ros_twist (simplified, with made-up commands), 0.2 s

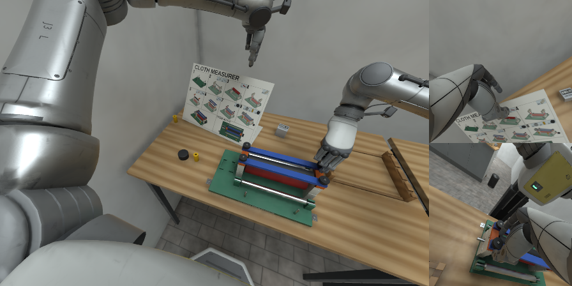R 515 -206 147, 0 0 -100, -98 19 0, 24, tips 14 23 134, 16 79 135, 7 47 80, -11 43 71. L 765 107 341, 0 0 -100, -100 -1 0, 24, tips 14 -23 134, 16 -79 136, 7 -47 80, -11 -43 71. Base. Camera 131 28 543, 64 24 -73, 35 -94 0

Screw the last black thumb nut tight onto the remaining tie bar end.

right_twist: {linear: {x: 0.001, y: -0.004, z: -0.021}, angular: {x: 0.00, y: 0.00, z: 0.00}}
right_gripper: {position: 0.024}
right_thumb: {thumb_x: 0.000, thumb_y: 0.000, thumb_z: 0.000}
right_index: {index_x: 0.000, index_y: 0.000, index_z: 0.000}
right_middle: {middle_x: 0.000, middle_y: 0.000, middle_z: 0.000}
right_ring: {ring_x: 0.000, ring_y: 0.000, ring_z: 0.000}
left_twist: {linear: {x: 0.000, y: 0.000, z: 0.000}, angular: {x: 0.00, y: 0.00, z: 0.00}}
left_gripper: {position: 0.024}
left_thumb: {thumb_x: 0.000, thumb_y: 0.000, thumb_z: 0.000}
left_index: {index_x: 0.000, index_y: 0.000, index_z: 0.000}
left_middle: {middle_x: 0.000, middle_y: 0.000, middle_z: 0.000}
left_ring: {ring_x: 0.000, ring_y: 0.000, ring_z: 0.000}
cmd_vel: {linear: {x: 0.000, y: 0.000}, angular: {z: 0.00}}
